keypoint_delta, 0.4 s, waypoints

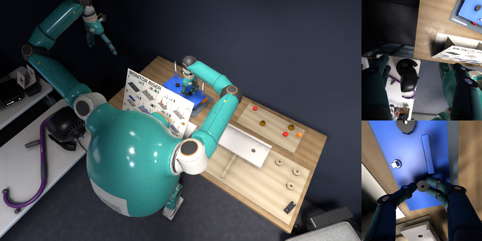R 26 963 808, 2 100 1, 82 -2 57, 17, tips 0 -17 145, 12 17 146, -12 17 146. L -406 660 854, 0 100 -1, 88 -1 -48, 126, tips 0 75 145, 12 -74 147, -12 -74 147. Base. Camera 1876, -2 84 54, 100 3 0

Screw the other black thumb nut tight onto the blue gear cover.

R498501501512500518493500481t500514494i500487495m500491497 L500500500
